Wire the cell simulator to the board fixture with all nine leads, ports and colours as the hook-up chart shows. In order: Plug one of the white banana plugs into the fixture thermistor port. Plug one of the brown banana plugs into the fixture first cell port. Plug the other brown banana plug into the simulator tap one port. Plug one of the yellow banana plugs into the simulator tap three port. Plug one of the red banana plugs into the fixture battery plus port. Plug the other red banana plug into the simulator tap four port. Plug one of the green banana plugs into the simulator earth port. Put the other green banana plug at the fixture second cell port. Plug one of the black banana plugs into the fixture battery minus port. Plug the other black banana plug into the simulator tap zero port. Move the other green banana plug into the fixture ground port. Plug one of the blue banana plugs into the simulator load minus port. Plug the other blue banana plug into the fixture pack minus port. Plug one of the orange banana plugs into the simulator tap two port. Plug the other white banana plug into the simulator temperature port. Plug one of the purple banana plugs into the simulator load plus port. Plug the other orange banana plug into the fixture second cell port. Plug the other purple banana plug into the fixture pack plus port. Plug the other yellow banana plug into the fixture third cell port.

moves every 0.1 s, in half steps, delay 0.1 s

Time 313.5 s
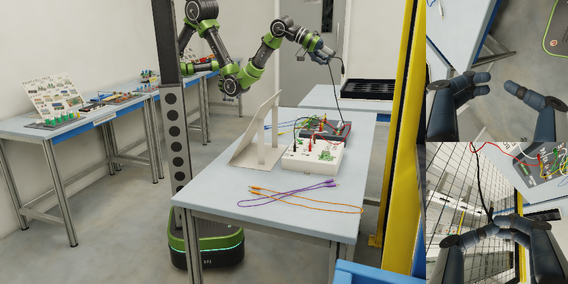C521 R612554588569569521458514590000t500495628i512504630m488504629e521579633 L526634776554584502416554497020t500519630i512482631m488482631e425573773

hold
hold
hold
hold
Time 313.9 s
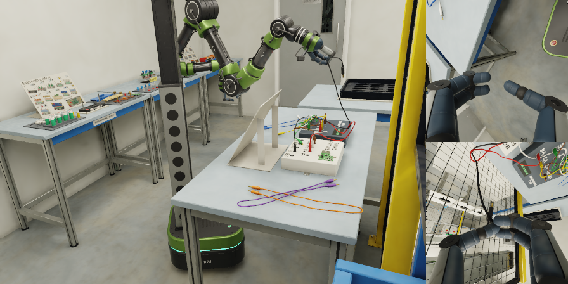C521 R612554588569569521458514590000t500495628i512504630m488504629e521579633 L526634776554584502416554497020t500519630i512482631m488482631e425573773

hold
hold
hold
hold
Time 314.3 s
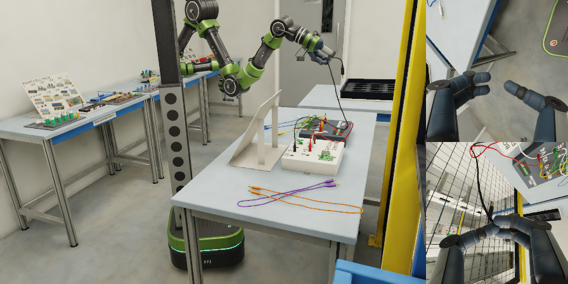C521 R612554588569569521458514590000t500495628i512504630m488504629e521579633 L526634776554584502416554497020t500519630i512482631m488482631e425573773

hold
R504500514498498499500
R514506526497496503500
R529514550494492506500
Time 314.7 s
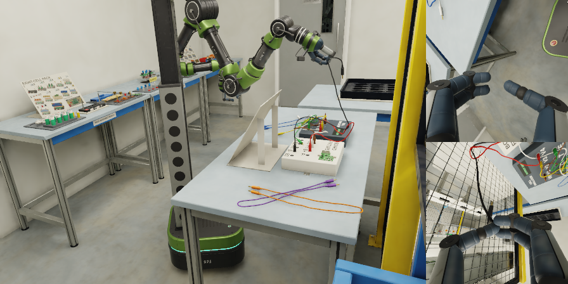C521 R612554589569569521458515589000t500495628i512504630m488504629e521579633 L526634776554584502416554497020t500519630i512482631m488482631e425573773

R543522567493488508500
R552530583490484509500
R556534591490484511500
R558536591489484513500
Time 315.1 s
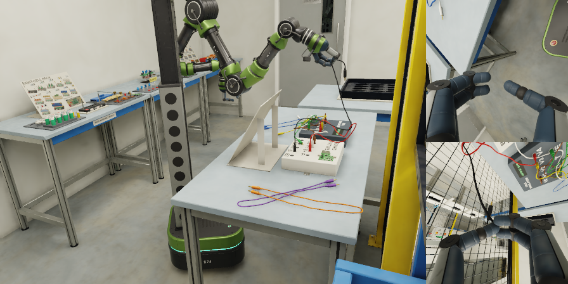C521 R620559600564574523451516585000t500495628i512504630m488504630e524580638 L526634776554584502416554497020t500519630i512482631m488482631e425573773

R556540591491484514500
R554544590492484512500
R550548589490484511500
R549552586489484513500
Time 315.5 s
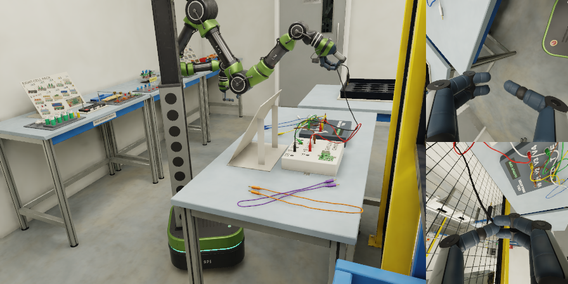C521 R630566616555580524441517579000t500495628i512504630m488504630e528579644 L526634776554584502416554497020t500519630i512482631m488482631e425573773

R547558586489484515500
R546562583489484515500
R544566582489486515500
R541568579488488517500
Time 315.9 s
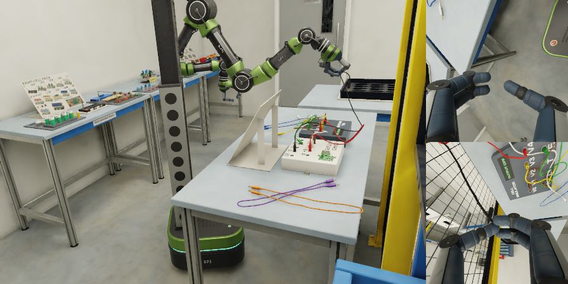C521 R638577631545586523432516572000t500495628i512503630m488504630e531579650 L526634777554584502416554497020t500519630i512482631m488482631e425573773

R539572579487488519500
R536576575487490521500
R534580573487490521500
R533582570484492522500
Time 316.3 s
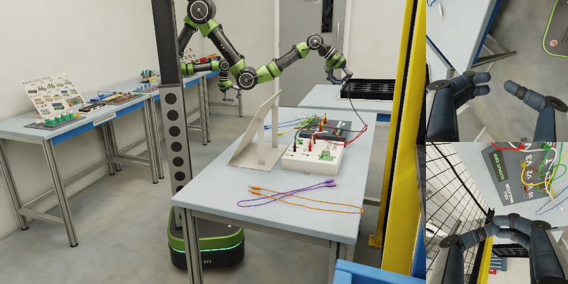C521 R645590644533592519426513566000t500495628i512503630m488504630e536578656 L526634777554584502416554497020t500519630i512482631m488482631e425573773

R532584568484494522500
R531584565483494524500
R526578560484496522500
R520562547488496517500
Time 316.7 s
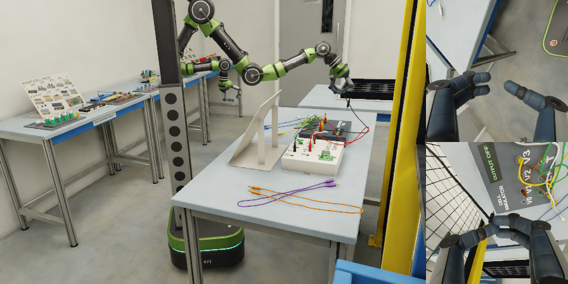C521 R651605655519598511422508562000t500495628i512503630m488504630e542574662 L526634777554584502416554497020t500519630i512482631m488482631e425572773

R512544534492498512500
R505522516496498507500
R501508509
hold
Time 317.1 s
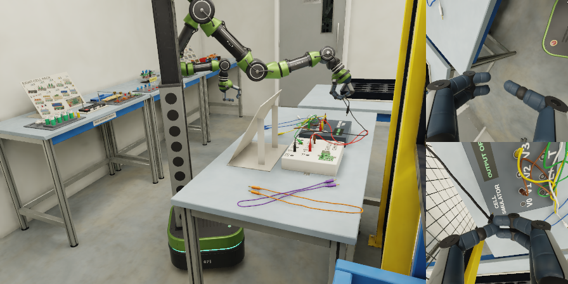C521 R653613661511599507420505560000t500495628i512503630m488504630e547570666 L526634777554584502416554497020t500519630i512482631m488482631e425572773

hold
R498498499
hold
hold
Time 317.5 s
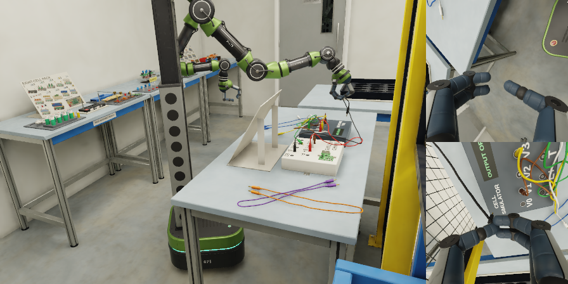C521 R653613661511599506420505560000t500495628i512503630m488504630e547570666 L526634777554584502416554497020t500519630i512482631m488482631e425572773

hold
R499498497
hold
hold
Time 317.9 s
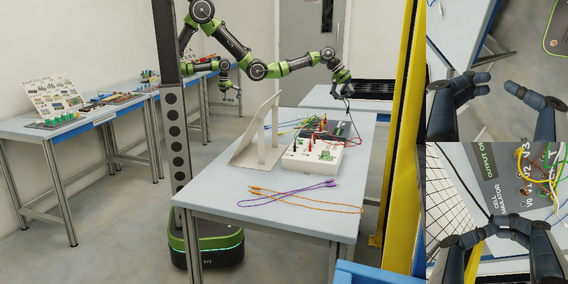C521 R653613661511599506420505560000t500495628i512503630m488504630e547570666 L526634777554584502416554497020t500519630i512482631m488482631e425572773

hold
hold
R491504501500498500500
R484510505499494502500
R472524507499488504500
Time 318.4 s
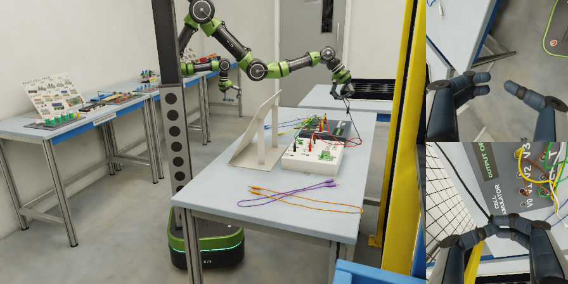C521 R653614661511599507420505560000t500495628i512503630m488504630e547570666 L526634777554584502416554497020t500519630i512482631m488482631e425572773

R465534509498484506500
R463542502497480508500
R465546492497478508500
R472544476496478507500
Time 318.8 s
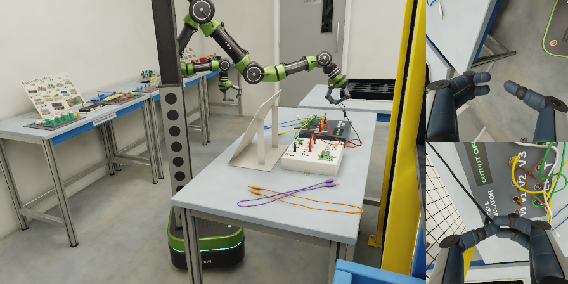C521 R647620662507600506414503552000t500495628i512503630m488504630e543573666 L526634777554584502416554497020t500519630i512482631m488482631e425572773

R479544463496480507500
R486542453494480506500
R490542448494482506500
R492544449494486506500
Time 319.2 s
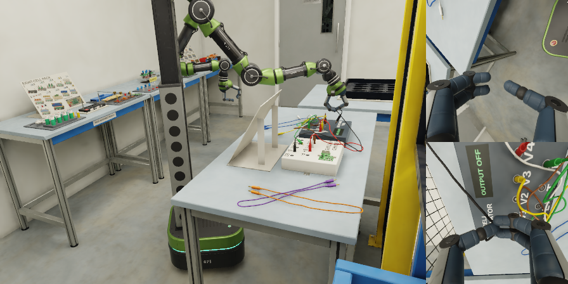C521 R644628655502600503409500540000t500495628i512503630m488504630e541575663 L526634777554584502416554497020t500519630i512482631m488482631e425572773

R493544451496488507500
R492544455498492506500
R493546458500492506500
R492548461
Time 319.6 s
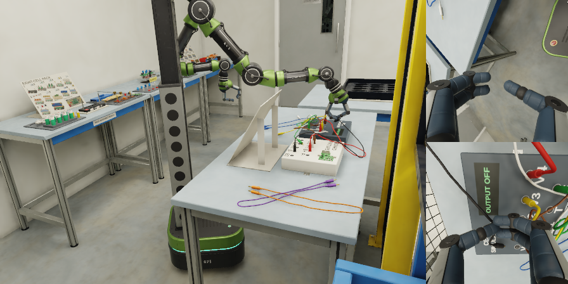C521 R643636647497600501406497534000t500495628i512503630m488504630e542574660 L526634777554584502416554497020t500519630i512482631m488482631e425572773

R493546466501496503500
R493536472
R496526480500498500500
hold
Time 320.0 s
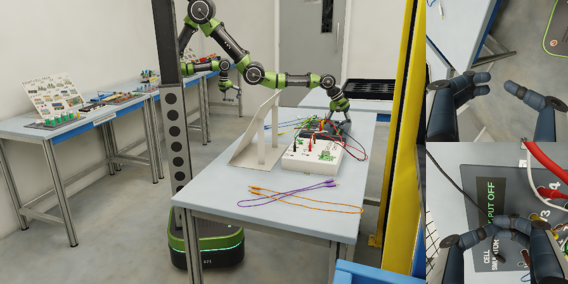C521 R642643641495600502405495532000t500495628i512503630m488504630e544572657 L526634777554584502416554497020t500519630i512482631m488482631e425572773

hold
Ri500488492
hold
hold
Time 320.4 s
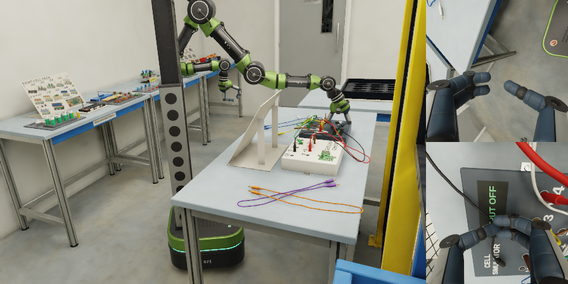C521 R642645640495600501405495532000t500495628i512503630m488504630e544572657 L526634777554584502416554497020t500519630i512482631m488482631e425572773

hold
hold
hold
hold
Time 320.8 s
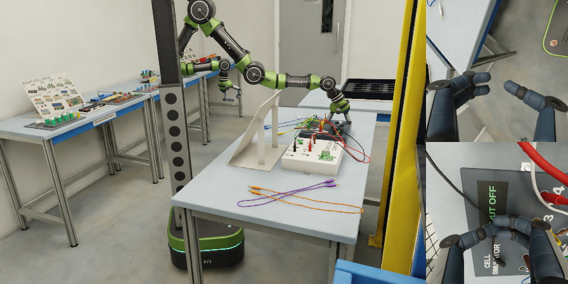C521 R642645640495600501405495532000t500495628i512503630m488504630e544572657 L526634777554584502416554497020t500519630i512482631m488482631e425572773

hold
hold
hold
hold
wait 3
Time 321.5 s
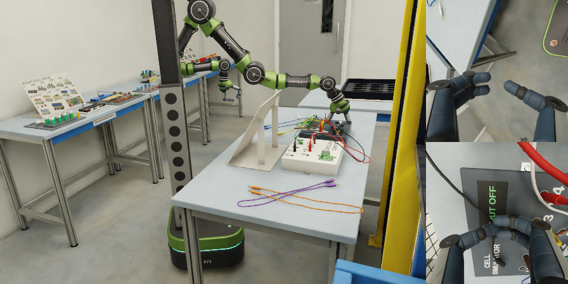C521 R642645640495600501405495532000t500495628i512503630m488504630e544572657 L526634777554584502416554497020t500519630i512482631m488482631e425572773

hold
hold
R498504499
R498508499t500511492i500493495m500492495
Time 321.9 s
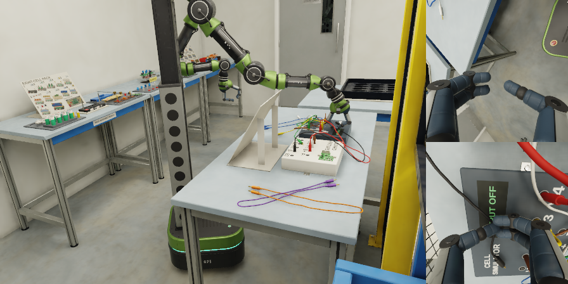C521 R642645640495600501405495532000t500495628i512503630m488504630e544572657 L526634777554584502416554497020t500519630i512482631m488482631e425572773

Rt500500498i500503499m500501499
Rt500492501i500509501m500507501
R497500501t500490501i500510501m500508501
Rt500490502i500510501m500508501
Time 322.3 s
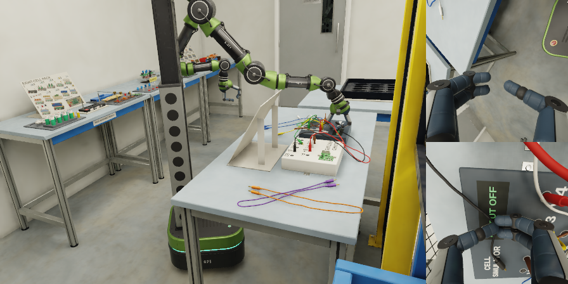C521 R642646640495600501405495532000t500492628i512507630m488508630e544571657 L526634777554584502416554497020t500519630i512482631m488482631e425572773

Rt500495501i500505501m500506501
Rt500499501i500501501m500505501
Rt500501500i500499500
R496498501
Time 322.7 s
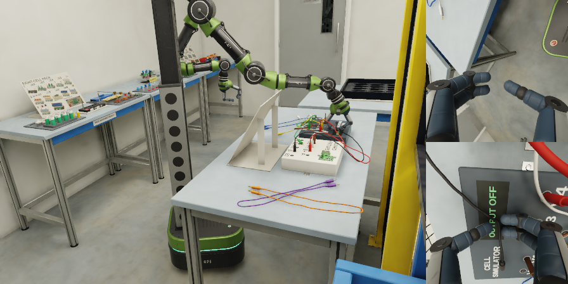C521 R642646640495600501405495532012t500485630i512514631m488514631e544571657 L526634777554584502416554497020t500519630i512482631m488482631e425572773

Rm500501500
Rm500499500
R497498501
hold
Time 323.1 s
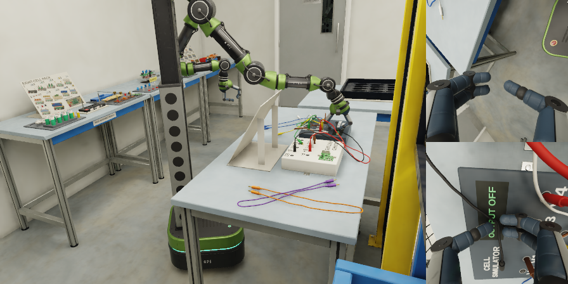C521 R642646640495600501405495532011t500486629i512513631m488515631e544572657 L526634777554584502416554497020t500519630i512482631m488482631e425572773

Rm500499500
R497498501
hold
hold
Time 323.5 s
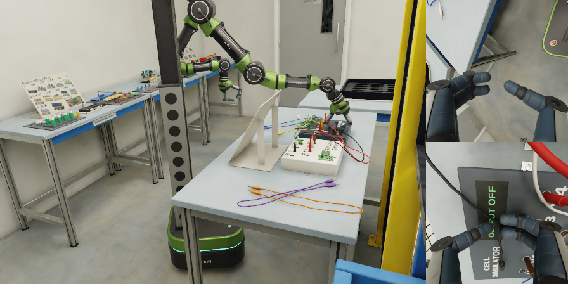C521 R642646640495600501405495532010t500486629i512513631m488513631e544572657 L526634777554584502416554497020t500519630i512482631m488482631e425572773

hold
hold
Rm500499500
hold
hold
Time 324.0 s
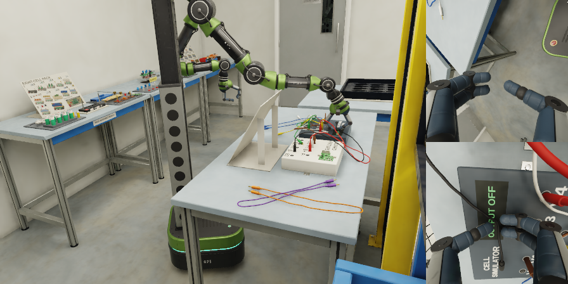C521 R642646640495600501405495532010t500486629i512513631m488513631e544572657 L526634777554584502416554497020t500519630i512482631m488482631e425572773

hold
R499492504t500496500i500504500m500506500
R502484507m500507500
R506472515t500496500i500504500m500508500
R509464522m500506500
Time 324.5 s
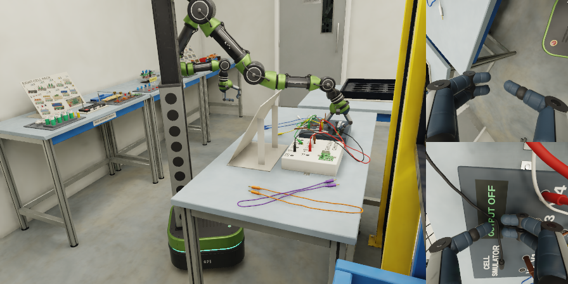C521 R642645641495600501405495532015t500483629i512515631m488515630e544572657 L526634777554584502416554497020t500519630i512482631m488482631e425572773

R511460531500502500500
R515460537503504499500m500499500
R517466544503508497500m500497500
R520472547505510497500
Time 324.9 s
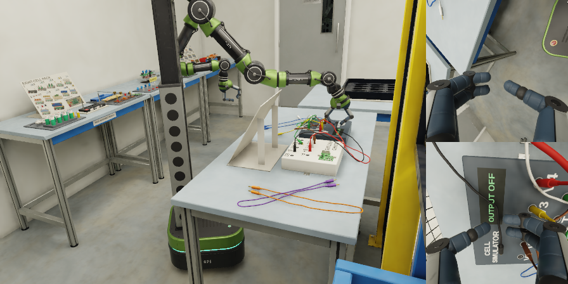C521 R644639645495600502406495532020t500481630i512517631m488520631e545571659 L526634777554584502416554497020t500519630i512482631m488482631e425572773

R521478551505512497500
R521482549506512496500
R516488539
R509492529503506497500
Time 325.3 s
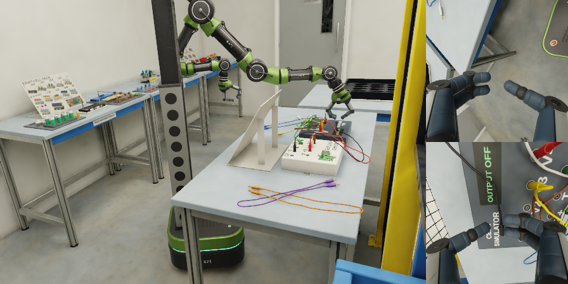C521 R648635654497600505408496538019t500481630i512517631m488518630e547569662 L526634777554584502416554497020t500519630i512482631m488482631e425572773

R503494516
hold
hold
hold
